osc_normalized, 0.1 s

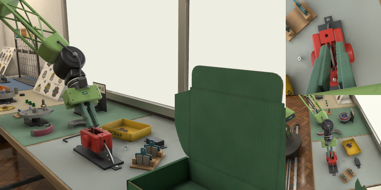R 1003 -81 102, 45 -42 -79, -68 -73 0, 12. Base. Camera 1285 -922 395, -15 97 -21, 99 15 -2

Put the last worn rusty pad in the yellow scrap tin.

[-0.001, -0.001, -0.015, 0.000, 0.000, 0.000, 0.77, 0.000, 0.000, 0.000]
